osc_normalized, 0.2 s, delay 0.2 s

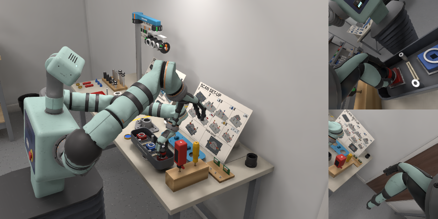R 390 -404 1264, 0 1 -100, 100 0 0, 81, tips 13 -10 103, 18 89 104, 3 90 105. L 501 -53 891, 0 -1 -100, 95 31 0, 26, tips 13 -20 104, 19 -59 105, 3 -58 105. Base. Camera -110 -1119 1746, 45 77 -46, 87 -50 1

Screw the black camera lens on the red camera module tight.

[0.002, -0.002, -0.001, 0.000, 0.000, 0.000, -1.00, 0.000, 0.000, 0.000, 0.000, 0.000, 0.000, 0.000, 0.000, 0.000, 0.003, -0.005, -0.002, 0.000, 0.000, 0.000, 0.21, 0.000, 0.014, 0.002, 0.000, -0.015, 0.000, -0.001, -0.014, 0.000, 0.000, 0.000, 0.000]
